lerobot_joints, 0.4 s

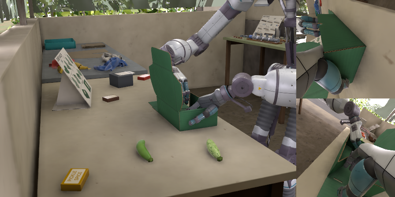R joints 23 47 -28 109 81 -63 -50, 506 -181 829, -1 15 -99, 23 96 14, 62, tips 21 17 153, 30 99 154, 6 99 155. L joints 28 37 -45 108 40 -33 -75, 631 57 814, 82 -5 -57, 13 98 11, 5, tips 18 -46 151, 30 -71 153, 6 -71 153. Torso joints 547. Base. Camera 1411 1058 1285, -48 -83 -28, -86 51 -3
{"right_j1.pos": 22.8, "right_j2.pos": 46.7, "right_j3.pos": -28.2, "right_j4.pos": 108.8, "right_j5.pos": 81.3, "right_j6.pos": -63.5, "right_j7.pos": -50.4, "right_grip.pos": 52, "right_thumb_x.pos": 21.2, "right_thumb_y.pos": 16.6, "right_thumb_z.pos": 153.2, "right_index_x.pos": 29.9, "right_index_y.pos": 98.5, "right_index_z.pos": 154.4, "right_middle_x.pos": 5.8, "right_middle_y.pos": 99.3, "right_middle_z.pos": 154.5, "left_j1.pos": 27.7, "left_j2.pos": 37.4, "left_j3.pos": -44.8, "left_j4.pos": 108.0, "left_j5.pos": 39.7, "left_j6.pos": -33.1, "left_j7.pos": -75.4, "left_grip.pos": 4, "left_thumb_x.pos": 18.0, "left_thumb_y.pos": -45.9, "left_thumb_z.pos": 151.3, "left_index_x.pos": 30.1, "left_index_y.pos": -70.8, "left_index_z.pos": 153.3, "left_middle_x.pos": 6.1, "left_middle_y.pos": -70.8, "left_middle_z.pos": 152.9, "t1.pos": 546.6, "forward.pos": 0.0, "left.pos": 0.0, "turn_left.pos": 0.0}

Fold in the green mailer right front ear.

{"right_j1.pos": 23.7, "right_j2.pos": 46.5, "right_j3.pos": -29.7, "right_j4.pos": 110.7, "right_j5.pos": 78.5, "right_j6.pos": -64.9, "right_j7.pos": -46.2, "right_grip.pos": 53, "right_thumb_x.pos": 21.2, "right_thumb_y.pos": 16.6, "right_thumb_z.pos": 153.2, "right_index_x.pos": 29.9, "right_index_y.pos": 100.0, "right_index_z.pos": 155.2, "right_middle_x.pos": 5.8, "right_middle_y.pos": 98.8, "right_middle_z.pos": 154.5, "left_j1.pos": 26.9, "left_j2.pos": 37.6, "left_j3.pos": -45.4, "left_j4.pos": 106.7, "left_j5.pos": 39.3, "left_j6.pos": -29.0, "left_j7.pos": -77.7, "left_grip.pos": 0, "left_thumb_x.pos": 23.8, "left_thumb_y.pos": -64.9, "left_thumb_z.pos": 144.4, "left_index_x.pos": 29.7, "left_index_y.pos": -59.0, "left_index_z.pos": 149.0, "left_middle_x.pos": 6.4, "left_middle_y.pos": -66.4, "left_middle_z.pos": 150.9, "t1.pos": 545.3, "forward.pos": 0.0, "left.pos": 0.1, "turn_left.pos": 0.0}
